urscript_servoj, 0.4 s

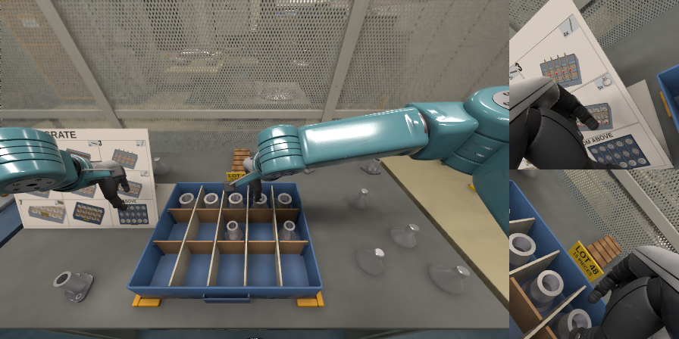R joints 109 20 -100 114 60 -75 86, 470 3 1001, 0 0 -100, 96 27 0, 21, tips 15 22 124, 15 72 125, 6 43 72. L joints 105 77 -92 136 58 -87 83, 437 330 1016, 0 0 -100, -92 -40 0, 31, tips 15 -15 125, 15 -78 126, 6 -43 74. Torso joints 288. Base. Head 0 41. Camera 160 0 1350, 75 0 -66, 0 -100 0
servoj([1.9107, 0.3451, -1.7410, 1.9931, 1.0498, -1.3021, 1.4975]) # right
rq_move(200) # right
set_thumb([0.015, 0.022, 0.124]) # right
set_index([0.015, 0.072, 0.125]) # right
set_middle([0.006, 0.043, 0.072]) # right
servoj([1.8357, 1.3386, -1.6025, 2.3701, 1.0126, -1.5207, 1.4445]) # left
rq_move(172) # left
set_thumb([0.015, -0.015, 0.125]) # left
set_index([0.015, -0.078, 0.126]) # left
set_middle([0.006, -0.043, 0.074]) # left
set_torso([0.288])
set_base([0.000, 0.000, 0.0000])
set_head([0.0007, 0.7221])

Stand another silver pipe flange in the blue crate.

servoj([1.9021, 0.5140, -1.7728, 1.7896, 1.0944, -1.1806, 1.2740]) # right
rq_move(201) # right
set_thumb([0.015, 0.021, 0.124]) # right
set_index([0.015, 0.071, 0.125]) # right
set_middle([0.006, 0.043, 0.074]) # right
servoj([1.8388, 1.3391, -1.6001, 2.3710, 1.0164, -1.5237, 1.4430]) # left
rq_move(171) # left
set_index([0.015, -0.079, 0.126]) # left
set_middle([0.006, -0.043, 0.075]) # left
set_torso([0.287])
set_base([0.000, 0.000, 0.0001])
